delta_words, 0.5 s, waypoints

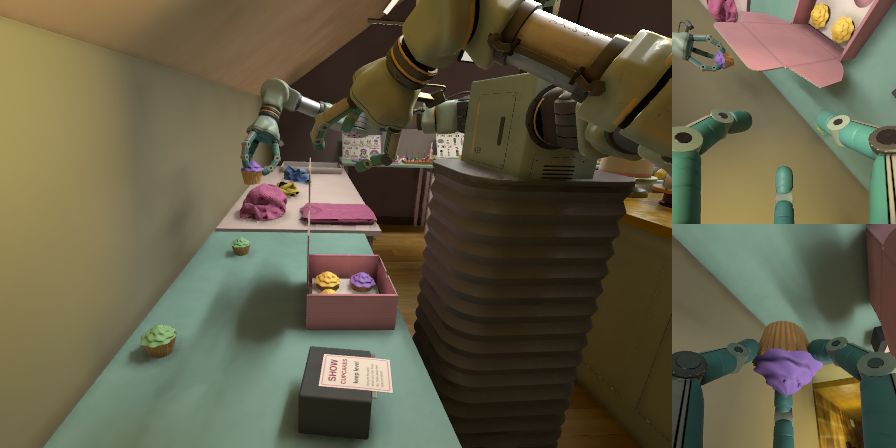R -228 159 1003, -21 86 -46, 61 -25 -75, 49, tips 0 -33 146, 28 17 146, -28 15 146. L 15 46 557, -45 64 63, 69 69 -22, 66, tips 0 41 147, 35 -20 147, -36 -20 147. Base. Camera 480, 1 30 95, 100 -4 0

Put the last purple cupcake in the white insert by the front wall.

R right 3 up 3 near 1 tipaway 0 close 15t500506499i494496498m507497498 L right 3 up 2 near 1 tipaway 0 open 1t500500500i500500500m499499500 B449564498
